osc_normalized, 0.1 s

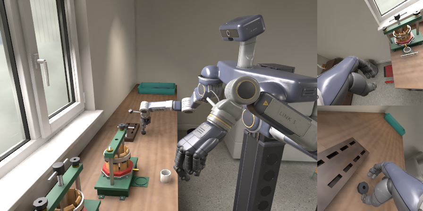R 370 -693 51, 0 0 -100, -18 -98 0, 51, tips 15 14 125, 24 80 125, 6 80 125, -10 40 66, -21 39 59. L 397 379 404, 0 0 -100, -98 -17 0, 16, tips 15 -31 125, 24 -63 125, 6 -63 125, -10 -41 66, -21 -39 60. Base. Camera 576 818 735, -20 -93 -31, -98 21 1

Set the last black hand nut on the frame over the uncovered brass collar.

[0.000, 0.001, -0.026, 0.000, 0.001, -0.007, -0.05, 0.000, 0.000, 0.000, 0.000, 0.000, 0.000, 0.000, 0.000, 0.000, 0.000, 0.000, 0.000, 0.000, 0.000, 0.000, 0.000, 0.000, 0.000, 0.000, 0.000, 0.000, 0.65, 0.000, 0.000, 0.000, 0.000, 0.000, 0.000, 0.000, 0.000, 0.000, 0.000, 0.000, 0.000, 0.000, 0.000, 0.000, 0.000, 0.000, 0.000]
